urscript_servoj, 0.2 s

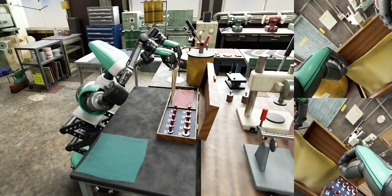R joints 149 36 -69 96 71 -98 53, 591 -109 257, 33 -3 -94, 94 3 33, 0, tips 15 44 122, 23 56 125, 6 55 124, -10 43 56, -22 42 51. L joints 138 32 -58 92 67 -95 41, 614 83 251, 33 -3 -94, -92 21 -33, 0, tips 17 -44 122, 23 -57 125, 5 -54 123, -10 -43 56, -22 -41 51. Torso joints 40. Base. Camera 629 -1124 606, -16 87 -47, 99 16 -3
servoj([2.5981, 0.6310, -1.2087, 1.6755, 1.2399, -1.7145, 0.9189]) # right
rq_move(255) # right
set_thumb([0.015, 0.044, 0.122]) # right
set_index([0.023, 0.056, 0.125]) # right
set_middle([0.006, 0.055, 0.124]) # right
set_ring([-0.010, 0.043, 0.056]) # right
set_little([-0.022, 0.042, 0.051]) # right
servoj([2.4134, 0.5583, -1.0173, 1.6093, 1.1762, -1.6564, 0.7219]) # left
rq_move(255) # left
set_thumb([0.017, -0.044, 0.122]) # left
set_index([0.023, -0.057, 0.125]) # left
set_middle([0.005, -0.054, 0.123]) # left
set_ring([-0.010, -0.043, 0.056]) # left
set_little([-0.022, -0.041, 0.051]) # left
set_torso([0.040])
set_base([0.000, 0.000, 0.0000])

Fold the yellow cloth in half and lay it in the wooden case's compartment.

servoj([2.5664, 0.6348, -1.2205, 1.6728, 1.2197, -1.6875, 0.9147]) # right
set_thumb([0.017, 0.053, 0.118]) # right
set_index([0.022, 0.050, 0.123]) # right
set_middle([0.006, 0.050, 0.122]) # right
set_ring([-0.010, 0.044, 0.055]) # right
set_little([-0.022, 0.041, 0.051]) # right
servoj([2.3840, 0.5546, -1.0290, 1.5960, 1.1589, -1.6294, 0.7128]) # left
rq_move(254) # left
set_thumb([0.017, -0.053, 0.119]) # left
set_index([0.022, -0.049, 0.122]) # left
set_middle([0.005, -0.051, 0.122]) # left
set_ring([-0.010, -0.044, 0.055]) # left
set_little([-0.021, -0.041, 0.051]) # left
set_base([0.000, 0.000, 0.0001])
